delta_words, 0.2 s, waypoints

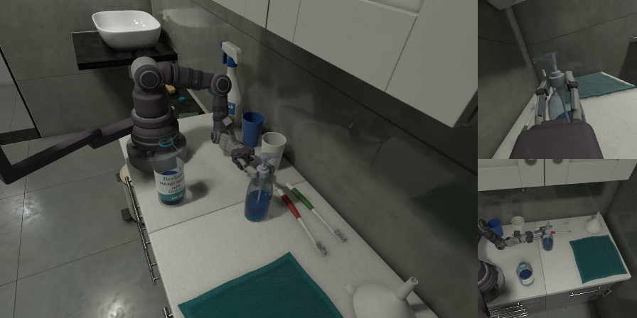R 76 405 464, 41 -26 -87, -90 1 -43, 27. Camera 542, 4 63 78, 100 -7 0

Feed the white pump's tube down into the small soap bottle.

R down 8 tipaway 0 close 12
